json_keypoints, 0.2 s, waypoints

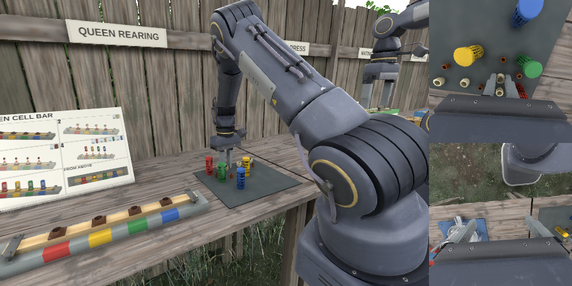R 279 -282 265, 0 0 -100, 0 100 0, 110. L 548 133 37, 0 0 -100, -9 100 0, 20. Base. Camera -71 500 339, 85 -44 -28, -47 -88 -3
{"right": {"points": [279.4, -281.8, 384.6, 279.1, -346.8, 264.6, 279.3, -216.8, 264.6]}, "left": {"points": [548.7, 133.5, 156.7, 546.7, 152.8, 36.6, 550.0, 113.4, 36.7]}, "base": [0.0, 0.0, 0.000]}

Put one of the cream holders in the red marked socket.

{"right": {"points": [279.2, -281.9, 384.6, 279.1, -346.8, 264.6, 279.2, -216.8, 264.6]}, "left": {"points": [546.6, 139.8, 198.0, 544.8, 157.3, 77.9, 547.8, 121.4, 78.0]}, "base": [-0.1, 0.0, 0.000]}
